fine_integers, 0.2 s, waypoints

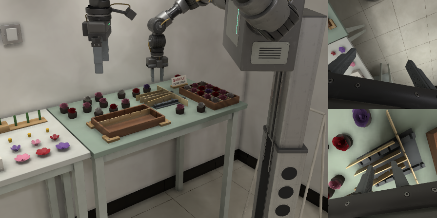R 402 -547 112, 0 0 -100, -95 -32 0, 38. L 555 304 453, 0 0 -100, 0 100 0, 110. Base. Camera 400 1273 738, -2 -91 -40, -100 2 1
40186,-54678,11164,-25498,18317,83,3819,55487,30387,45307,4,-31411,-5,11000,0,0,0

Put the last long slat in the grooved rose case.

38188,-58956,11243,-27071,15910,88,3819,55503,30405,45292,4,-31405,-8,11000,-3,0,4
